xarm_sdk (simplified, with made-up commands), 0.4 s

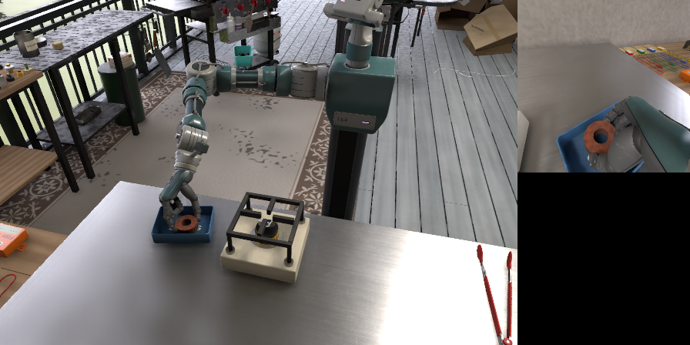R 625 -337 35, 35 44 -83, 79 -61 0, 31, tips 15 16 124, 15 79 125, 6 45 63, -10 42 56, -22 42 51. Base. Camera 1265 81 736, -76 -25 -60, -29 96 -3
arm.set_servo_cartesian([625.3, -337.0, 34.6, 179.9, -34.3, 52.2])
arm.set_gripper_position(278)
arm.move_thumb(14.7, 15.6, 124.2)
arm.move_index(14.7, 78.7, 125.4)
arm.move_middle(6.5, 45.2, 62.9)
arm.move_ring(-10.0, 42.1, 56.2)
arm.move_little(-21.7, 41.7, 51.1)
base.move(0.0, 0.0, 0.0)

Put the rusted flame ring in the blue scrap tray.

arm.set_servo_cartesian([625.1, -337.0, 23.8, 179.8, -34.3, 52.2])
arm.set_gripper_position(144)
arm.move_thumb(15.7, 21.6, 123.7)
arm.move_index(15.3, 72.2, 124.9)
arm.move_middle(6.5, 44.4, 62.5)
arm.move_ring(-10.4, 41.6, 56.7)
arm.move_little(-21.1, 40.8, 51.8)
